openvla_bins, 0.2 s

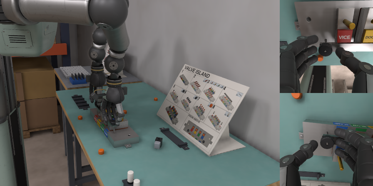R -105 109 1038, -4 94 33, -59 -28 75, 34, tips 0 -26 145, 23 24 146, 0 26 147, -23 24 146. L -204 39 1236, -4 94 32, 35 32 -88, 35, tips 0 27 145, 23 -24 146, 0 -26 146, -23 -24 146. Base. Camera 534, 4 -95 -32

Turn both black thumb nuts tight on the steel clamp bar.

129 127 129 131 42 97 69 128 128 128 128 128 128 128 128 128 128 128 128 128 128 128 130 42 97 70 128 128 128 128 128 128 128 128 128 128 128 128 128 128 128
